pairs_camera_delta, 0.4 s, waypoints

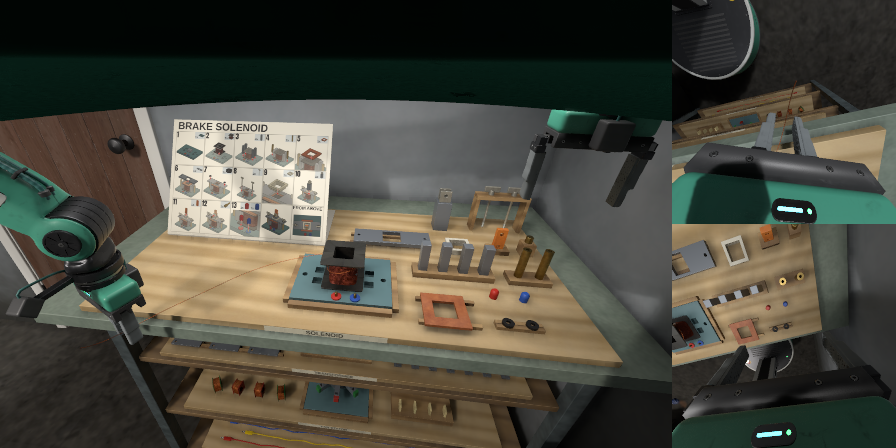R 355 -46 462, 0 86 50, 98 10 -18, 110. L -359 185 529, 0 86 51, -85 -27 44, 26. Base. Camera 448, 0 -86 -50

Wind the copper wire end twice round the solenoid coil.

R: position x=+0 y=+0 z=+0 | L: position x=+0 y=+11 z=+5 rotation rx=+0.1 ry=+0.0 rz=+0.0 | base forward=+0 left=+0 turn_left=+0.0
